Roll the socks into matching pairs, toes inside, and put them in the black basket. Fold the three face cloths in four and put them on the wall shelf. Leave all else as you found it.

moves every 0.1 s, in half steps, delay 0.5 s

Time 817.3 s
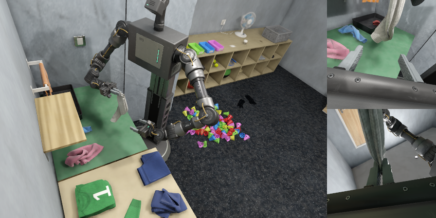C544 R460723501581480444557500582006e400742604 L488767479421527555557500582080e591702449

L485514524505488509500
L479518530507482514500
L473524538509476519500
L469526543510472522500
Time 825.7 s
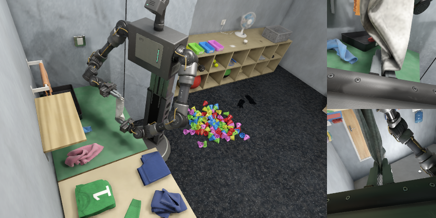C544 R460731501582500443557500582006e395739603 L452786506417499556556500583004e555736469

R500500500506500496500
R500500500512500493500
R500500500516500490500 L501500503
R502500501517500488500
R502500501519500487500 L503500504
R500500500520500485500
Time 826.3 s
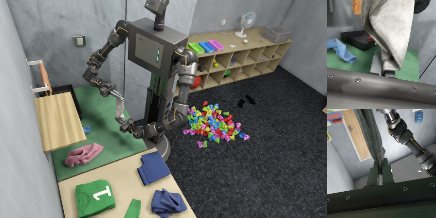C544 R460731501582500443557500582006e395739603 L452786506418500557557500582004e555735469

R500500500523500484500
R500500500523500484500 L502500501
R500500500524500482500 L501500503
R500500500525500483500 L503500504
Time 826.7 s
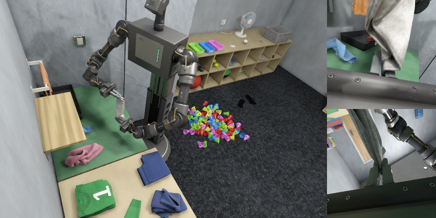C544 R460731501582500443557487581006e396739602 L452786507418500557557500582004e555735469

R500500500526500481500
R500498500526500481500 L501498503
R500500500527500480500 L501498503
R500500500529500480500 L503498504
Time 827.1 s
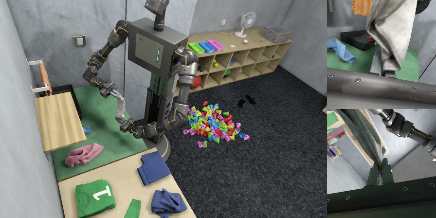C544 R460731501582500443554469578006e396739602 L452786507418500557557500582004e555735469

R502500501529500480500
R502500501530500479500 L503498504
R502500501530500479500
R500500500532500479500 L503498504
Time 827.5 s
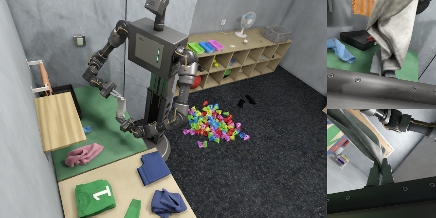C544 R460731501582500443549449571006e397740602 L452786507418500557557500582004e555735469

R500498500532500478500
R498498499532500478500 L501498503e496496494
R500500500532500478500 L501498503
R500500500532500478500 L501496503
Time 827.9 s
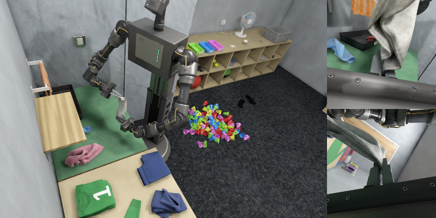C544 R460731501582500443540429558005e398740602 L453786508418500557557500582004e556735469

R500500500533500476500 L501496503
R500500500533500476500
R500500500533500476500 L501498503
R500500500533500476500 L502496501
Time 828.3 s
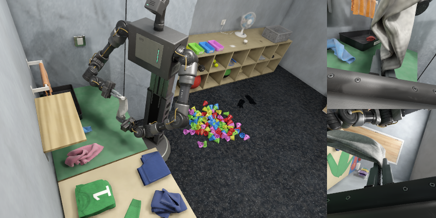C544 R460731501582500443530415543005e398741602 L453786508418500557557500582004e556735468

R500498500533500476500 L501496503
R502498501533500476500 L501496503
R502500501535500477500 L502496505
R502500501535500477500e511506496 L505496504
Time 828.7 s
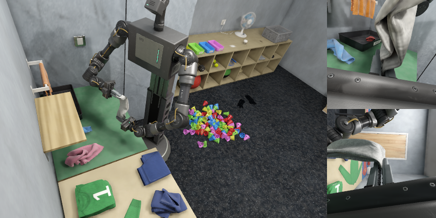C544 R460731501582500443513403519005e399742602 L453785509418500557557500582004e556735468

R500500500532500478500 L505496504
R500500500532500478500 L503494504
R500500500532500478500 L502494505
R500498500532500478500 L502494505
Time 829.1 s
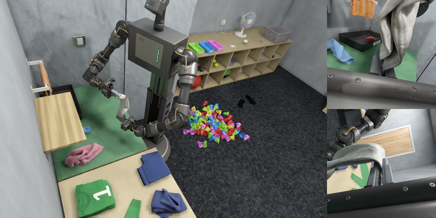C544 R460731501582500443497400496005e400742602 L453784509418500557557500582004e557734467

R500498500531500477500 L503494504
R500500500531500477500 L503494504
R500500500531500477500
R500500500530500479500 L501496503
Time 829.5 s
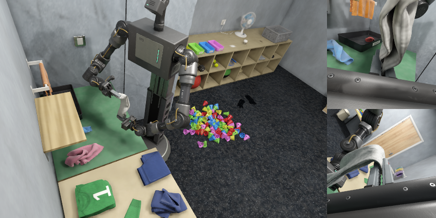C544 R460731501582501443482405473005e402743601 L454783510418500557557500582004e557734467

R500498500530500479500 L502494501
R500498500529500480500 L501492503
R500498500529500480500 L501494503
R500500500529500480500 L499494502
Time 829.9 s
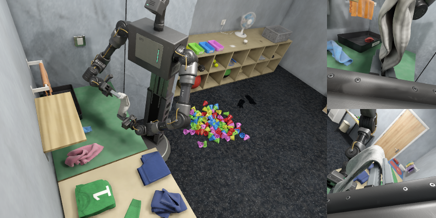C544 R460731501582500443468417454005e403744601 L454782511418500557557500582004e558734466

R500500500526500481500 L500494500
R500500500524500482500 L500494500
R500500500524500482500 L500494500
R502500501524500482500
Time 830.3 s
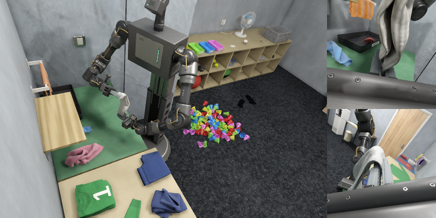C544 R460731501582500443458431440005e403744601 L455781511418500557557500582004e559733466

R502498501523500484500 L500496500
R502498501522500486500 L500496500
R500500500519500487500 L500496500
R500500500518500486500 L500496500
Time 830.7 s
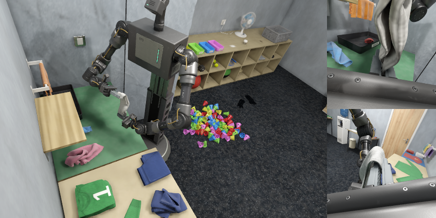C544 R460731501582500443450452428005e404745601 L455780511418500557557500582004e559733465

R500500500517500488500 L500496500
R500498500516500490500 L500496500
R500498500510500493500
R500500500
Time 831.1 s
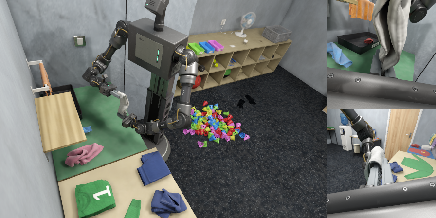C544 R460731501582500443446469422005e405745601 L455779511418500557557500582004e559732465

L500500500
hold
hold
R500500500506500496500 L500498500
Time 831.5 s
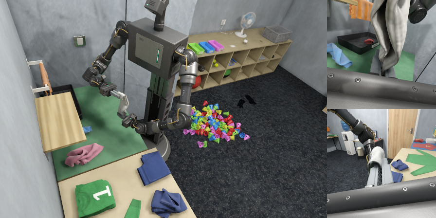C544 R460731501582500443444482419005e405745601 L454778511418500557557500582004e560732465

R500500500512500493500
R500498500517500488500 L498496499
R500498500518500486500e510506498 L498496499
R500500500520500485500 L500496500
R502500501520500485500 L502496501
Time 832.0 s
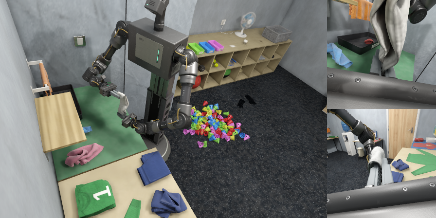C544 R460731501582500443444483419005e405745601 L454778511418500557557500582004e560732465

R500500500523500484500 L502496501
R500500500523500484500 L500494500
R500500500525500483500 L501494503
R500498500526500481500 L501494503
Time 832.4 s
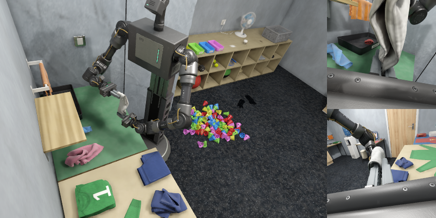C544 R460731501582500443443494418005e406746600 L454777511418500557557500582004e560731464

R502498501526500481500 L501494503
R502500501527500480500 L500494500
R502500501529500480500 L500494500
R500500500530500479500 L499492502
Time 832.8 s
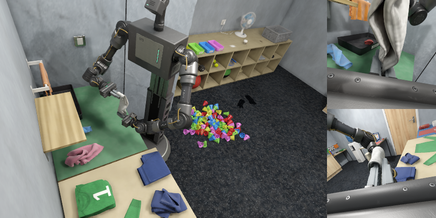C544 R460731501582500443443515419005e407746600 L454776511418500557557500582004e560731464

R498498499530500479500 L499492502
R500500500530500479500 L499492502
R500500500530500479500 L500492500
R500500500532500478500 L500492500
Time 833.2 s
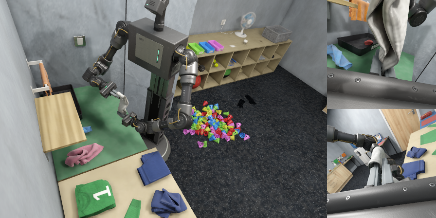C544 R460731501582500443447537424004e408747600 L454775511418500557557500582004e561731463

R500500500532500478500 L501494498
R500498500532500478500 L499494497
R500498500532500478500 L499492497
R500500500533500476500 L498492499
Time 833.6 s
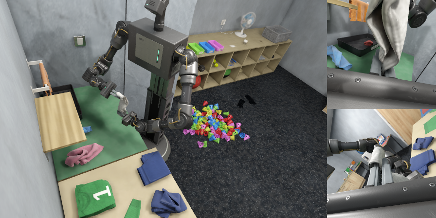C544 R460731501582500443454559434004e409747600 L454774511418500557557500582004e561730463

R500500500533500476500 L498492499
R502500501532500478500 L497492496
R502500501532500478500 L498494495
R500500500532500478500e511504494 L497494496
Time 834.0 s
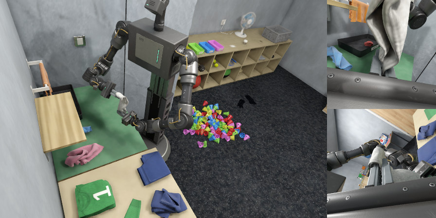C544 R460731501582500443464578449004e409747599 L454772511418500557557500582004e561729462

R500500500532500478500 L497494496
R500500500532500478500 L497494496
R500500500531500477500 L497496496
R500498500531500477500 L497496496
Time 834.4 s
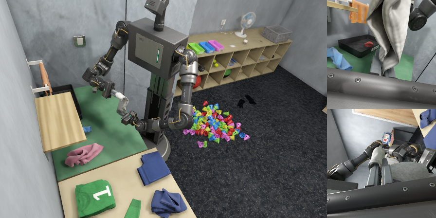C544 R460731501582500443478592469004e410748599 L454771511418500557557500582004e561729461

R500500500530500479500 L500496500
R500500500530500479500 L501496503
R500500500529500480500 L504496506
R502500501529500480500 L504494506
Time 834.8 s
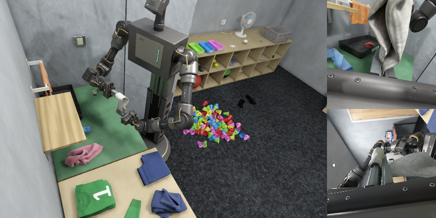C544 R460731501582500443493599491004e412748598 L453770510418500557557500582004e561728461

R500500500528500482500
R500500500526500481500 L501496503
R500498500524500482500 L501496503
R500500500524500482500 L503494504
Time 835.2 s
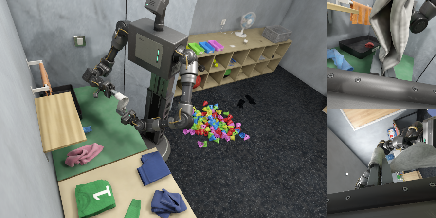C544 R460731501582500443508599511004e413749598 L453769510418500557557500582004e561727460

R500500500523500484500 L503494504
R500500500523500484500
R500498500520500485500 L501496503
R500500500519500487500 L501496503
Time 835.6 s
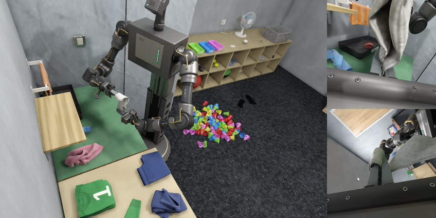C544 R460731501582500443518594527004e413749597 L454768510418500557557500582004e562727460

R500500500517500488500 L501496503
R502500501516500490500
R501498503510500493500 L500498500
hold
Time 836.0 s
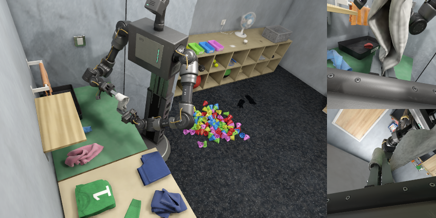C544 R460731501582500443530585543004e414749597 L454767511418500557557500582004e562727460

R500500500
hold
hold
hold
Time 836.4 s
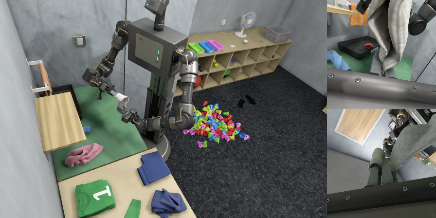C544 R460731501582500443536577552004e414749597 L454766511418500557557500582004e563727460

hold
L496500494496500505500
L489500486489500510500e484494492
L483498479484502515500
L482496478482502516500
L481496475481500518500
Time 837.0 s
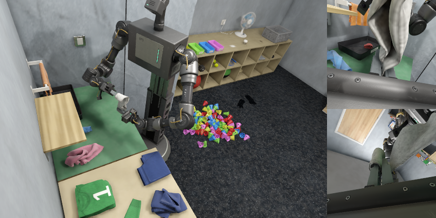C544 R460731501582500443536577553004e414750597 L454766511418500557557500582004e563727460

L481494475478500518500
L478492472477500520500
L478488472477502520500
L477486469475502521500
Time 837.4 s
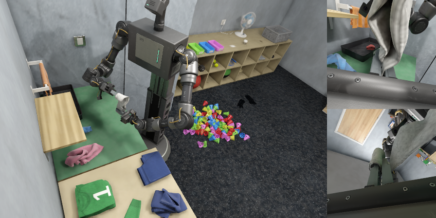C544 R460731501582500443536577553004e414750597 L452766509418499557557508582004e560726459

L476482467475502521500
L475480468471502524500
L476476471471502524500
L477474469470502526500
